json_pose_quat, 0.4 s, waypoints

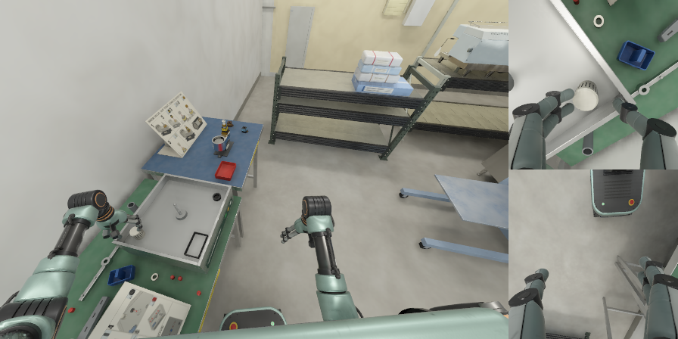R 396 -214 954, 0 0 -100, 0 100 0, 126, tips 0 -75 146, 12 74 147, -12 74 147. L 470 503 946, 1 -1 -100, -52 85 -1, 55, tips 0 37 145, 12 -35 147, -12 -35 147. Base. Camera 134 -5 1661, 67 -5 -74, -7 -100 0
{"right": {"position": [0.396, -0.214, 0.954], "rotation": [0.002, 0.000, -1.000, 0.000], "gripper": 0.126, "thumb": [0.000, -0.075, 0.146], "index": [0.012, 0.074, 0.147], "middle": [-0.012, 0.074, 0.147]}, "left": {"position": [0.470, 0.503, 0.946], "rotation": [0.003, -0.271, 0.963, -0.004], "gripper": 0.055, "thumb": [0.000, 0.037, 0.145], "index": [0.012, -0.035, 0.147], "middle": [-0.012, -0.035, 0.147]}, "base": [0.000, 0.000, 0.000]}

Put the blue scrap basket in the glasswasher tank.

{"right": {"position": [0.395, -0.214, 0.955], "rotation": [0.001, 0.000, -1.000, 0.000]}, "left": {"position": [0.393, 0.548, 0.956], "rotation": [-0.012, -0.189, 0.982, -0.011], "index": [0.012, -0.036, 0.147], "middle": [-0.012, -0.036, 0.147]}, "base": [-0.001, 0.000, 0.000]}
